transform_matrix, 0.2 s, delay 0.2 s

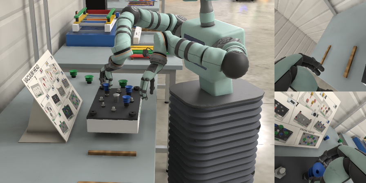R 534 -13 153, 0 0 -100, 29 -96 0, 23, tips 13 20 105, 20 56 105, 5 56 105. L 472 291 219, 0 0 -100, -77 -63 0, 43, tips 13 -11 104, 20 -67 105, 5 -67 105. Base. Camera 1005 1497 750, -35 -86 -37, -93 38 0
right matrix: 0.956 0.294 0.001 0.534 0.294 -0.956 -0.001 -0.013 0.000 0.001 -1.000 0.153; gripper: 0.023; thumb: 0.013 0.020 0.105; index: 0.020 0.056 0.105; middle: 0.005 0.056 0.105
left matrix: 0.633 -0.774 0.004 0.472 -0.774 -0.633 0.001 0.291 0.002 -0.004 -1.000 0.219; gripper: 0.043; thumb: 0.013 -0.011 0.104; index: 0.020 -0.067 0.105; middle: 0.005 -0.067 0.105
base: 0.000 0.000 0.000

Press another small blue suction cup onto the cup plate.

right matrix: 0.955 0.295 0.001 0.534 0.295 -0.955 -0.001 -0.015 0.000 0.001 -1.000 0.150; gripper: 0.019; thumb: 0.013 0.024 0.104; index: 0.020 0.054 0.105; middle: 0.005 0.054 0.105
left matrix: 0.633 -0.774 0.004 0.472 -0.774 -0.633 0.002 0.291 0.001 -0.004 -1.000 0.218; thumb: 0.012 -0.012 0.104; middle: 0.005 -0.068 0.105
